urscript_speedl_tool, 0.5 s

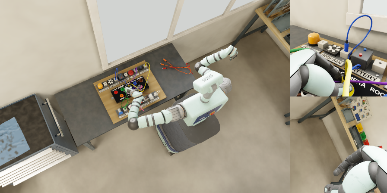R 894 1635 959, 16 97 -20, 79 0 61, 11, tips 13 23 104, 13 55 105, 5 37 62. L -15 1806 737, 7 71 70, 100 0 -9, 1, tips 16 -30 105, 13 -49 106, 5 -37 53. Base. Camera 2694, 7 94 33, 100 -7 0

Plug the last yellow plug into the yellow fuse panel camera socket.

speedl(in_tool([-0.001, 0.000, 0.000, 0.00, 0.00, 0.00]), a=5) # right
rq_move(222) # right
set_thumb([0.000, 0.000, 0.000]) # right
set_index([0.000, 0.000, 0.000]) # right
set_middle([0.000, 0.000, 0.000]) # right
speedl(in_tool([0.000, 0.000, 0.000, 0.00, 0.00, 0.00]), a=5) # left
rq_move(217) # left
set_thumb([-0.007, 0.064, 0.020]) # left
set_index([-0.012, -0.065, 0.022]) # left
set_middle([0.000, 0.001, 0.016]) # left
set_base([0.000, 0.000, 0.000])
